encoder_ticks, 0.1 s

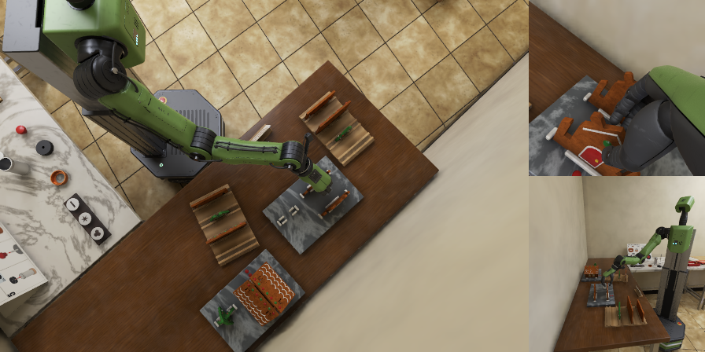R joints 37 21 66 -70 34, 665 -386 123, 7 5 -100, 76 -65 2, 26, tips 14 30 125, 21 72 125, 4 70 125, -12 70 122. Torso joints 813. Base. Camera 472 -570 1397, 1 16 -99, 100 -2 0
2468,2283,2804,1255,2438,26,14,30,125,21,72,125,4,70,125,-12,70,122,813,0,0,2048

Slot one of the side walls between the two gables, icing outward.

2471,2288,2832,1225,2437,30,15,24,125,21,69,126,4,70,125,-12,70,122,813,0,0,2048
